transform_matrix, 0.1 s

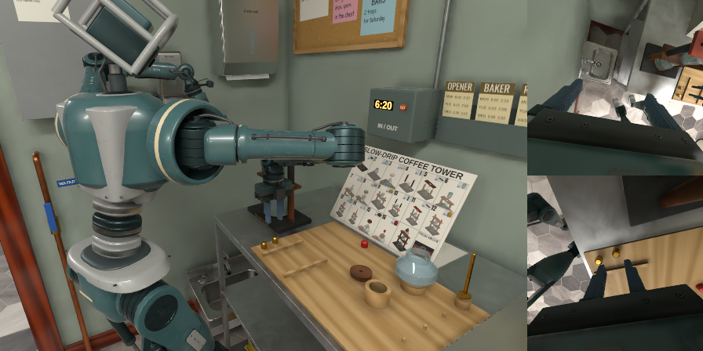R 361 -205 103, 0 0 -100, 91 -42 0, 32. L 511 226 348, 24 -19 -95, -40 -91 8, 110. Base. Camera -385 -722 566, 76 56 -33, 59 -81 -2
right matrix: 0.415 0.910 0.000 0.361 0.910 -0.415 -0.002 -0.205 -0.002 0.001 -1.000 0.103; gripper: 0.032
left matrix: 0.887 -0.396 0.237 0.511 -0.358 -0.914 -0.191 0.226 0.293 0.084 -0.953 0.348; gripper: 0.110
base: 0.000 0.000 0.000

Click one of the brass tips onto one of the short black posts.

right matrix: 0.415 0.910 0.004 0.360 0.910 -0.415 0.004 -0.205 0.005 0.003 -1.000 0.080
left matrix: 0.887 -0.397 0.237 0.511 -0.358 -0.914 -0.191 0.226 0.293 0.084 -0.952 0.348
